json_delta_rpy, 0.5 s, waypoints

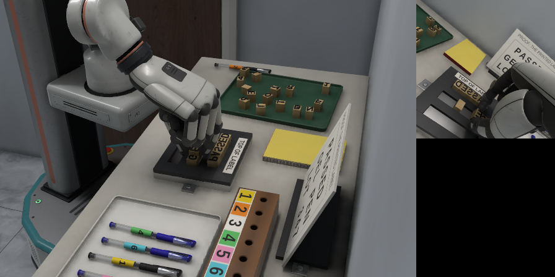R 574 -336 52, 5 1 -100, 95 30 5, 2, tips 30 47 177, 30 84 178, 7 57 90, -14 54 83, -30 54 78. Camera 1029 -981 598, -46 70 -55, 84 54 -2

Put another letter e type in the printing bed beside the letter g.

{"arm": {"position": {"x": -1.4, "y": -2.2, "z": -3.5}, "rotation": {"roll": 0.7, "pitch": -3.4, "yaw": 0.4}, "grip": 0.00, "thumb": {"thumb_x": -0.2, "thumb_y": 5.0, "thumb_z": -1.2}, "index": {"index_x": -0.7, "index_y": -4.4, "index_z": -1.4}, "middle": {"middle_x": 0.0, "middle_y": 0.0, "middle_z": -0.1}, "ring": {"ring_x": -0.2, "ring_y": 0.0, "ring_z": -0.1}, "little": {"little_x": 0.7, "little_y": 0.1, "little_z": 0.0}}}
